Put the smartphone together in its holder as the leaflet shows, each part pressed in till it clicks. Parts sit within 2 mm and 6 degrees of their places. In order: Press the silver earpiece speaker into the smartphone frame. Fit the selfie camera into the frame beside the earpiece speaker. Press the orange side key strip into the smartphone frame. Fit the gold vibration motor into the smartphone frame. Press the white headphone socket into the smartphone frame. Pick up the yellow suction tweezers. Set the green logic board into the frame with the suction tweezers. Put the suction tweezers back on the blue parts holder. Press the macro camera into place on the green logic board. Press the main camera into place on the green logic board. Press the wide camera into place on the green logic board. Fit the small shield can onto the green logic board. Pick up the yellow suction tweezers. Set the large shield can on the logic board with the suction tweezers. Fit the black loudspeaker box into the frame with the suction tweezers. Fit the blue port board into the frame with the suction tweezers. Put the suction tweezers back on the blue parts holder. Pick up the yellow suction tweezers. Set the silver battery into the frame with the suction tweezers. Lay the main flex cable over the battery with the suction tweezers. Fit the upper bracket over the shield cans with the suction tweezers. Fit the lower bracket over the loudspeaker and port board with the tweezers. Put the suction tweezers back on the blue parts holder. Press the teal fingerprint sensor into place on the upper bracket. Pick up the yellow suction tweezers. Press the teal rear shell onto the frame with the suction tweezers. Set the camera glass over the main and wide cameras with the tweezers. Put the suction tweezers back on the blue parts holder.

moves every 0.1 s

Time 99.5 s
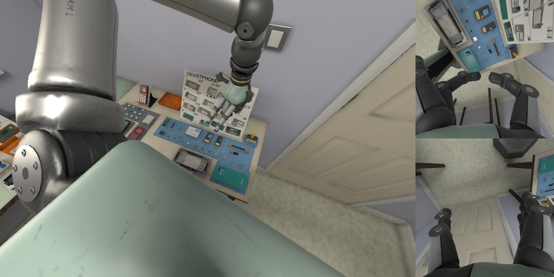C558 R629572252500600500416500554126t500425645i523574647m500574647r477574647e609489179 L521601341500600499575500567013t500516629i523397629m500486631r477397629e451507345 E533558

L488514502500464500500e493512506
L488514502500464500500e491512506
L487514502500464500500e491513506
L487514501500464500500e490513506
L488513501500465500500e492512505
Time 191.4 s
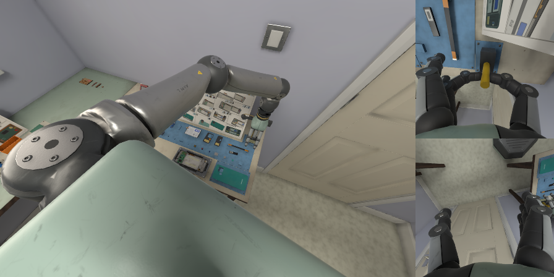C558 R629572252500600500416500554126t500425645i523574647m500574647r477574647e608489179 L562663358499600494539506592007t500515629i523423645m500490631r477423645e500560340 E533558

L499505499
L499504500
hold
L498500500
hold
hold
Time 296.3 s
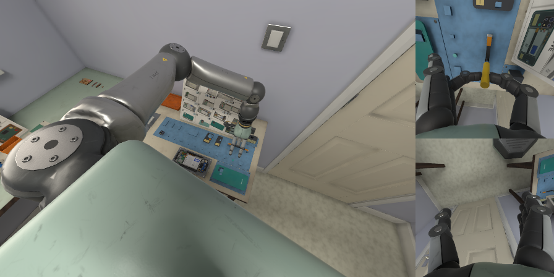C558 R629572252500600500416500554126t500425645i523574647m500574647r477574647e608489179 L539659345501600493539506592007t500515629i523415643m500490631r477422645e473558353 E533558

L481477492
L466482487
L454490483
L447496482e456497504
L446498481e455496502
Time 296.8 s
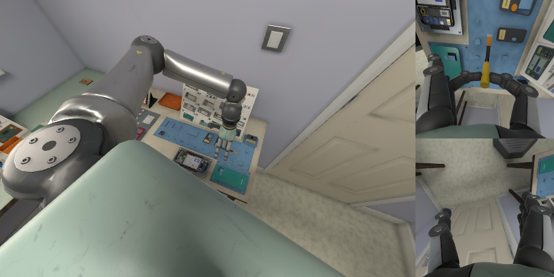C558 R629572252500600500416500554126t500425645i523574647m500574647r477574647e609490179 L518653337502600493539506592007t500515629i523415643m500490631r477422645e454555356 E533558

L446500480
L445500480
L446498481
L445501480
L449505481
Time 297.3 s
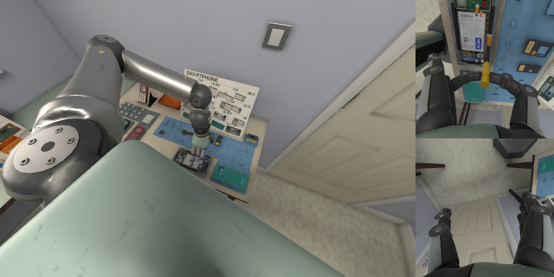C558 R629570252500600500416500554126t500425645i523574647m500574647r477574647e608489179 L490652326502600493539505592007t500515629i523415643m500490631r477422645e427553352 E533558

L455510484e462503485
L467513488500499501500
L480513492
L491508496
hold
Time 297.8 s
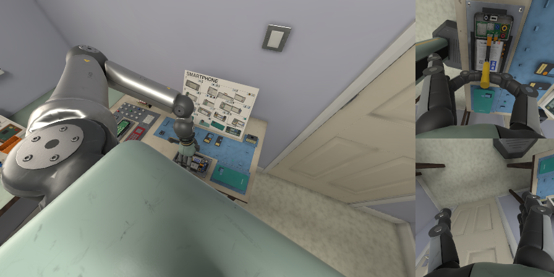C558 R629572252500600500416500554126t500425645i523574647m500574647r477574647e609489179 L477659322501600493538506592007t500515629i523415643m500490631r477422645e414557347 E533558

hold
hold
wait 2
L499500499
L500501499499500499500
L500503499
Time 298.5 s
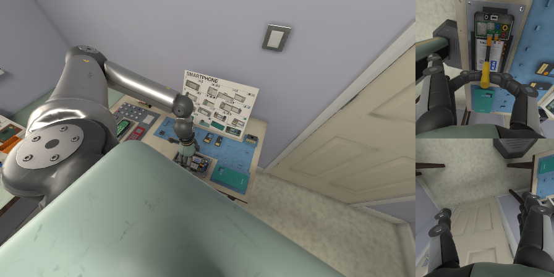C558 R629572252500600500416500554126t500425645i523574647m500574647r477574647e609489179 L477659322502600492538506592007t500515629i523415643m500490631r477422645e413557347 E533558

L499504500
L499504500
L499504499
hold
hold
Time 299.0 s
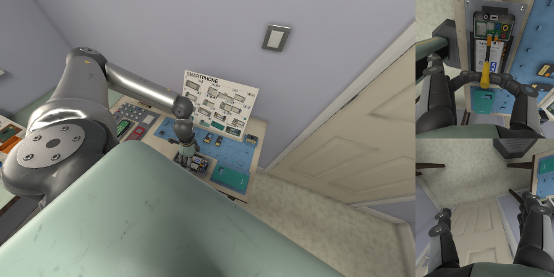C558 R629572252500600500416500554126t500425645i523574647m500574647r477574647e609489180 L477661322502600492538506592008t500515629i523415643m500489631r477422645e413558346 E533558

L503502497502500507500
L506502496505500513500
L510503495506500516500e575500523
L510503494507500516500e583494517
L508503495507500515500e578493509
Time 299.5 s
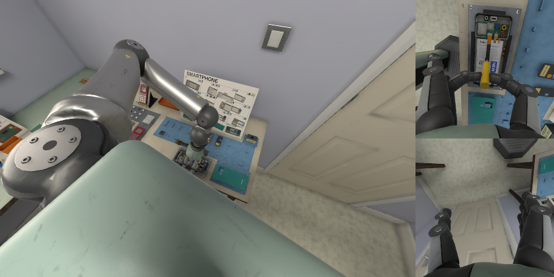C558 R629572252500600500416500554126t500425645i523574647m500574647r477574647e609489180 L481661320478598502537506593007t500515628i523415643m500489631r477422645e441557355 E533558

L505503497505500512500e561494502
L501503499503500507500e536493500
L497503500
L495505501e505496500
L496508501e505497500
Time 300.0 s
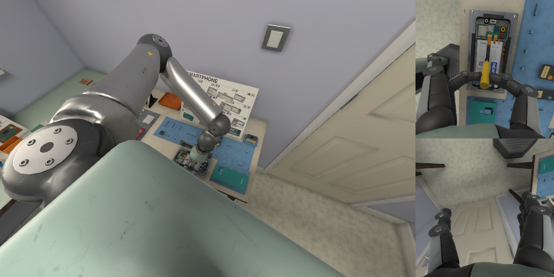C558 R629572252500600500416500554126t500425645i523574647m500574647r477574647e609489180 L481662320470595506536506593008t500514628i523415642m500489630r477422645e459554356 E533558

Le503500500
hold
hold
hold
L495497500
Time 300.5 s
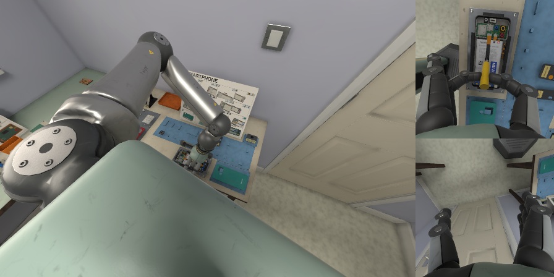C558 R629572252500600500416500554126t500425645i523574647m500574647r477574647e608489180 L481662320470595506536506593008t500514628i523415642m500489630r477422645e460552356 E533558

L496489502
L502482510499500499500
L507479519499501497500
L513485532497502493500e468481501
L517493544494502489500e457486499
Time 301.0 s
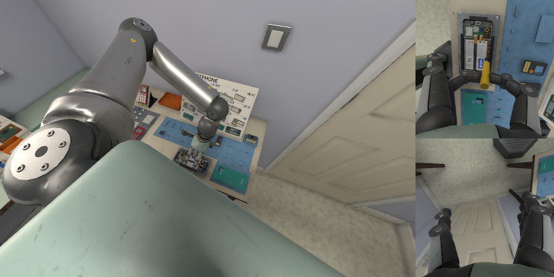C558 R629572252500600500416500554126t500425645i523574647m500574647r477574647e608490180 L485654331477597502538507592008t500514628i523415642m500489631r477422645e451545356 E533558

L519497551493503486500e454492497
L519499552493504485500e461498496
L519502549495503486500e477503496
L517506545496502489500e491506498
L513507532498502494500
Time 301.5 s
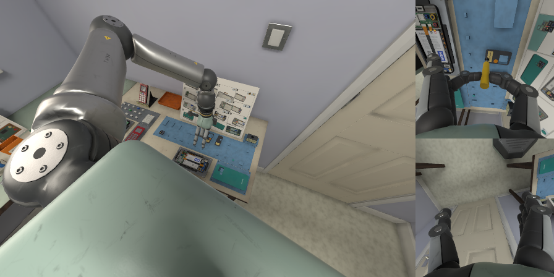C558 R629571252500600500416500554126t500425645i523574647m500574647r477574647e609489179 L496655356500600492544507589008t500514628i523415642m500489631r477422645e435544354 E533558

L509506520500501497500
L504505509
L501501502
hold
hold
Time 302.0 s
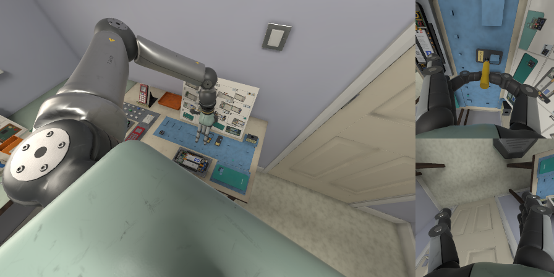C558 R629571252500600500416500554126t500425645i523574647m500574647r477574647e609489179 L498657360501600492545507589008t500514628i523415642m500489631r477422645e437545354 E533558

hold
hold
L500507499499500498500
L500513499499500497500
L499512499
L499508499500500499500
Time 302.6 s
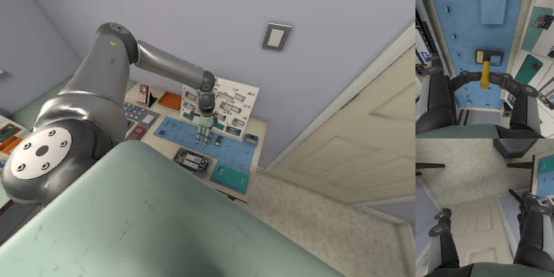C558 R629571252500600500416500554126t500425645i523574647m500574647r477574647e608489179 L498660360504600491545506589008t500514628i523414642m500489631r477422645e436547354 E533558

L499507499
L499506500
hold
L498503499
hold
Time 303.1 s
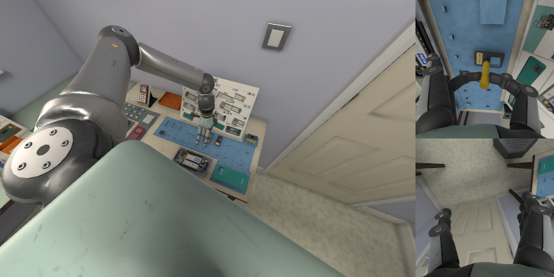C558 R629571252500600500416500554126t500425645i523574647m500574647r477574647e609489180 L498663361504599491545506589008t500514628i523414642m500489630r477422645e436549355 E533558

hold
L498496499
L497488498
L494481494
L487479488
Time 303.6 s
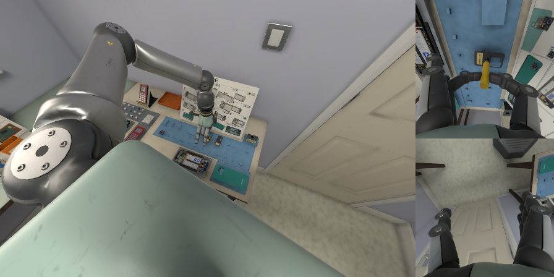C558 R629571252500600500416500554126t500425645i523574647m500574647r477574647e608489179 L498659360504599491545506589008t500514628i523414642m500489631r477422645e433546354 E533558

L475484479500498500500
L466490472
L462495468500497500500e457507486
L461498467500497500500e457507482
L460500466499497500500
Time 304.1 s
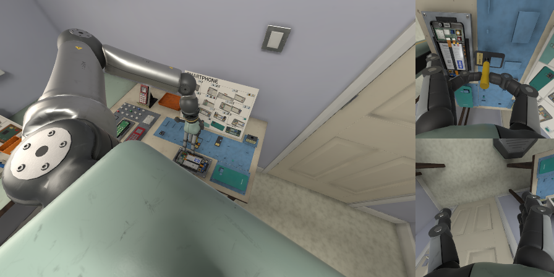C558 R629572252500600500416500554126t500425645i523574647m500574647r477574647e609490179 L480655345505600492542505591008t500514628i523414642m500489631r477422645e413548347 E533558

L461501466499497500500
L464503469
L468508473500499500500
L476510480
L485509487
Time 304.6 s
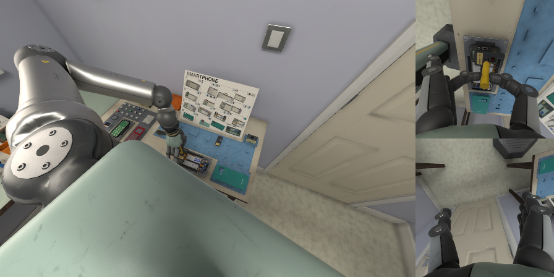C558 R629572252500600500416500554126t500425645i523574647m500574647r477574647e609489180 L463657330506599492539506592008t500514628i523414642m500489631r477422645e394552334 E533558

L493505494499500501500
hold
hold
hold
hold
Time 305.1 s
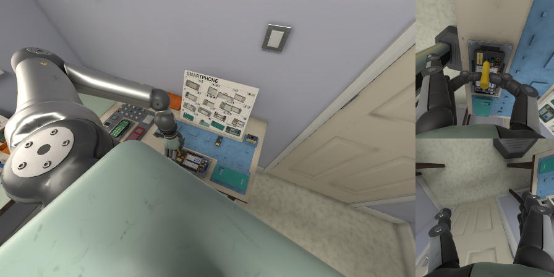C558 R629572252500600500416500554126t500425645i523574647m500574647r477574647e609489179 L461659328505599491539507592008t500514628i523414642m500489631r477422645e393552333 E533558

hold
L500500499
L501500498500499499500
L501502498
L500503499
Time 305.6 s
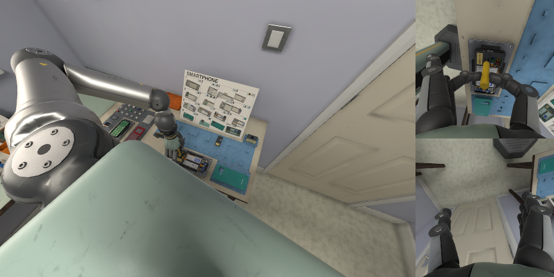C558 R629572252500600500416500554126t500425645i523574647m500574647r477574647e609489180 L462659328506599491538507592008t500514628i523414642m500489631r477422645e393552333 E533558

L499504500
L499504499
L499502499
hold
hold
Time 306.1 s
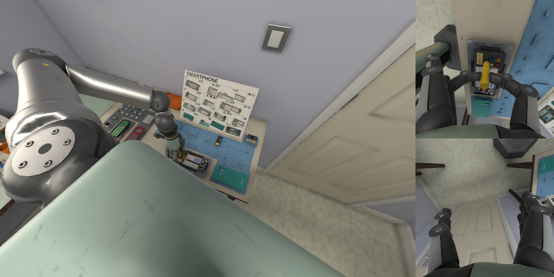C558 R629572252500600500416500554126t500425645i523574647m500574647r477574647e609489180 L461661328506599491538506592008t500514628i523414642m500489631r477422645e394553334 E533558

L500502502494500503500
L502502506488500505500
L503503509484500507500
L504503509483500507500
L503504508485500506500
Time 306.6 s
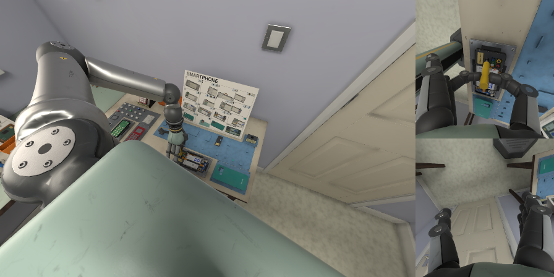C558 R630572252500600500416500554126t500425645i523574647m500574647r477574647e609489180 L462661331497595470537529588008t500514628i523414642m500489631r477422645e404552342 E533558

L502504505489500505500
L500503501494500503500
L498503498498500501500
L497507498
L496510498
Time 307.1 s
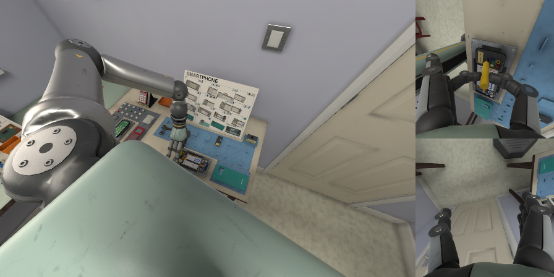C558 R629572252500600500416500554126t500425645i523574647m500574647r477574647e609489180 L463661333493591460535540585008t500514628i523414642m500489630r477422645e411553346 E533558

L497509498
L497508498
hold
hold
L497497497
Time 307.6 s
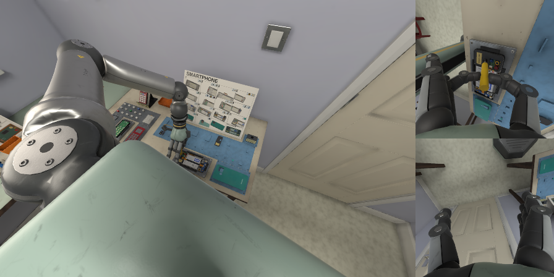C558 R629572252500600500416500554126t500425645i523574647m500574647r477574647e609489180 L463662333493591460535540585008t500513626i523414642m500488630r477422645e411553346 E533558

L499489497
L508481502
L518478507502500499500
L533483513505500497500
L545491518509500496500
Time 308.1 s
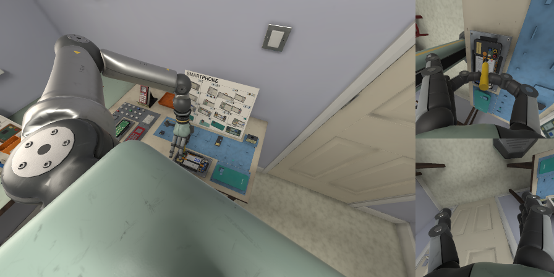C558 R629572252501600500416500554126t500425645i523574647m500574647r477574647e609489179 L470654336495593463536536586008t500513627i523414642m500488631r477422645e414550347 E533558

L551496521511500496500
L552498521511500496500
L552499521511500495500
L550500520511500495500e537498511
L548503519510500495500
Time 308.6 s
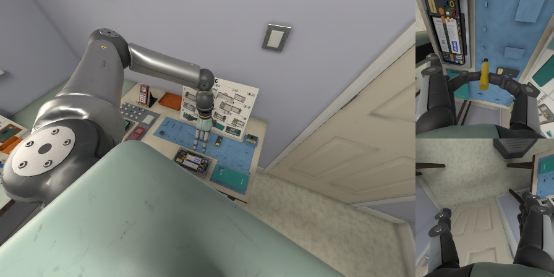C558 R629572252500600500416500554126t500425645i523574647m500574647r477574647e609489179 L498654348502598483538515591008t500513627i523414642m500488631r477422645e432550354 E533558

L544505517509500496500
L532508513
L520509508502500498500
L509506504
hold
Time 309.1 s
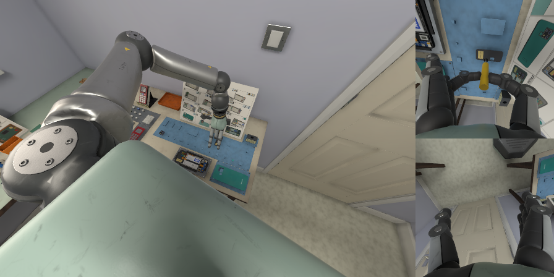C558 R629572252500600500416500554126t500425645i523574647m500574647r477574647e608489179 L513658355505599490538507592008t500513627i523414642m500488631r477422645e445552355 E533558

hold
Lm500532472
L499500500501500500500
L500507500502500501500
L500513499502500502500
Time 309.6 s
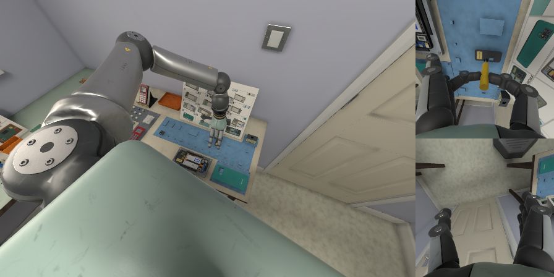C558 R629572252500600500416500554126t500425645i523574647m500574647r477574647e609489179 L514659355505600492538505592008t500513627i523414642m500488631r477422645e446553356 E533558

L499513499
L499509500501499500500
L498507499
L498505499
L498503500
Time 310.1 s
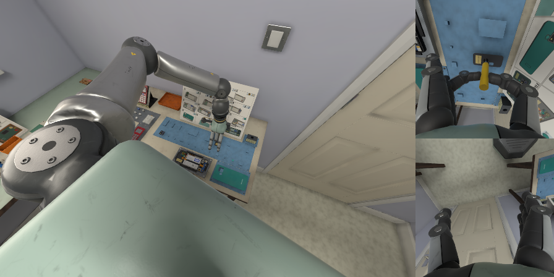C558 R629572252500600500416500554126t500425645i523574647m500574647r477574647e609489179 L514664355504600493538504593008t500513627i523414642m500488631r477422645e447555355 E533558

hold
hold
hold
L498496499
L498488498
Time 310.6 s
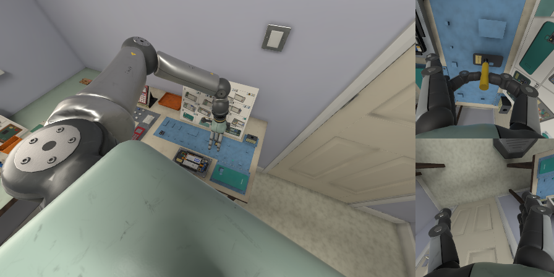C558 R629572252500600500416500554126t500425645i523574647m500574647r477574647e609489179 L513664355504600493538505593008t500514627i523414642m500488631r477422645e447555356 E533558

L494480491
L488478481e487487500
L480484467e483490499
L473491456
L470497451
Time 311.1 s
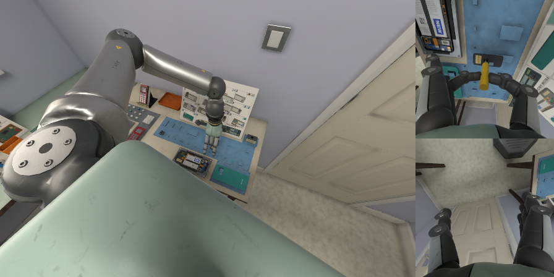C558 R629572252500600500416500554126t500425645i523574647m500574647r477574647e609490179 L506656342504600494538504593008t500514627i523414642m500488631r477422645e438551355 E533558

L471500451499501500500
L472503453
L474507457e490506498
L480509467
L487509478
